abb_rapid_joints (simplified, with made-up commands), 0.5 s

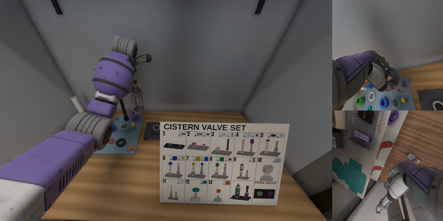R joints -22 29 -9 104 -101 43 -116, 140 -107 677, 11 99 -12, 17 -14 -97, 96, tips 15 -12 123, 21 106 124, 4 106 125, -13 107 122. L joints 89 13 -14 72 1 -102 29, 674 257 1079, -1 0 -100, -88 -48 1, 38, tips 15 -16 125, 24 -74 126, 6 -66 125, -10 -42 56. Torso joints 441. Base. Head 9 37. Camera 168 13 1338, 79 12 -61, 15 -99 0
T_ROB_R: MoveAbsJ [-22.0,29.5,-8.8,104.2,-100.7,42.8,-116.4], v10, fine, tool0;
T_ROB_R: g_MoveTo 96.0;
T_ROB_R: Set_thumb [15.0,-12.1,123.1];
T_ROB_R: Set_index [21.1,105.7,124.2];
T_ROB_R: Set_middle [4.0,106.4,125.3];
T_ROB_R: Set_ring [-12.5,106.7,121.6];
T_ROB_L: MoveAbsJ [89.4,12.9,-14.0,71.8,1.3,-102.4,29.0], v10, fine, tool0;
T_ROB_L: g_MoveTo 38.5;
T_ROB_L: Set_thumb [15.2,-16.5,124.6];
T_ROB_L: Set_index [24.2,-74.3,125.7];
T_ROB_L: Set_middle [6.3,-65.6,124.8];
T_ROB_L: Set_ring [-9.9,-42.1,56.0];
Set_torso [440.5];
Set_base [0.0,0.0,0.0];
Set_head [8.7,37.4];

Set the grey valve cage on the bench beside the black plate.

T_ROB_R: Set_thumb [14.9,-12.0,123.1];
T_ROB_R: Set_index [21.1,105.6,124.3];
T_ROB_R: Set_middle [3.9,106.3,125.3];
T_ROB_R: Set_ring [-12.6,106.7,121.6];
T_ROB_L: MoveAbsJ [90.7,5.7,-17.1,52.6,-1.0,-84.8,32.3], v300, fine, tool0;
T_ROB_L: g_MoveTo 23.9;
T_ROB_L: Set_thumb [16.8,-40.3,119.4];
T_ROB_L: Set_index [22.9,-62.6,123.5];
T_ROB_L: Set_middle [5.5,-57.2,121.9];
Set_base [-0.1,0.0,0.0];
